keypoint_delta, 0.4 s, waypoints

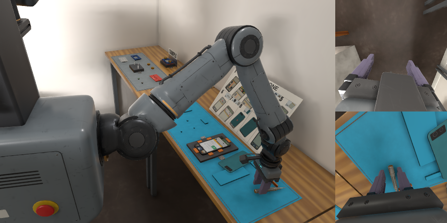R 363 714 601, 0 100 0, -15 0 99, 34. L -366 800 838, 0 100 0, 98 0 19, 94. Base. Camera 1572, 2 55 84, 100 -3 0

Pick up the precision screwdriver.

R500504501500499500500499500 L500500500 B500500500
